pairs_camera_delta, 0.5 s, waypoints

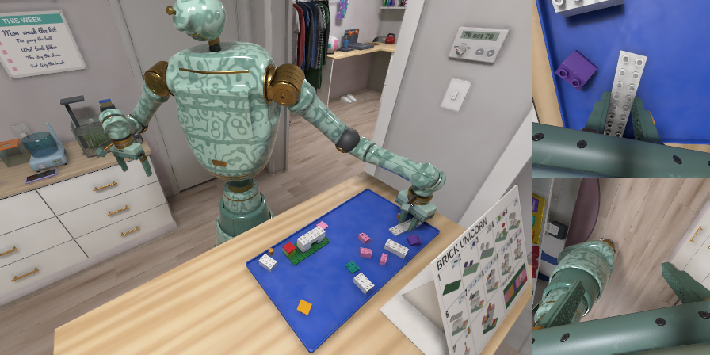R -520 -29 970, 4 79 62, -95 -17 27, 110. L 502 168 865, 4 80 59, -41 -53 74, 31. Base. Camera 686, -3 -80 -60

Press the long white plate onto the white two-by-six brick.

R: position x=+0 y=+0 z=+0 | L: position x=-63 y=-26 z=-34 rotation rx=-0.1 ry=-1.2 rz=-0.6 grip=-30 | base forward=+0 left=+0 turn_left=+0.0
